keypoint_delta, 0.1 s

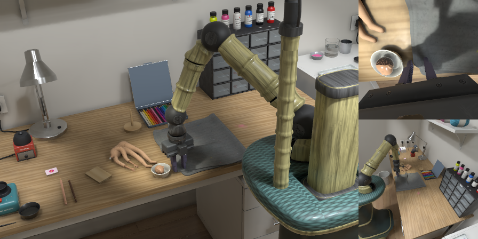R -58 1032 1433, 0 100 0, 87 0 49, 28. Camera 1050, -3 50 87, 100 6 0

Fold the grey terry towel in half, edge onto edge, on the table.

R503500502509501504492501494
